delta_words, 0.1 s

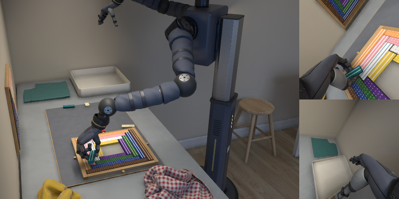R -242 373 1952, 0 100 0, -88 0 47, 96, tips 15 -12 123, 21 106 124, 4 106 125, -13 107 122, -28 104 102. L -226 741 1118, 16 98 -8, 98 -15 11, 21, tips 15 -28 124, 24 -64 125, 7 -64 126, -10 -40 63, -21 -39 57. Base. Camera 804, 1 40 91, 100 -1 0

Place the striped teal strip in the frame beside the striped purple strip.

R left 1 L right 31 away 40 tipnear 1 ccw 5 tipright 5 close 15t500496499i500501499m500502499r500500500l500500500 B500500500
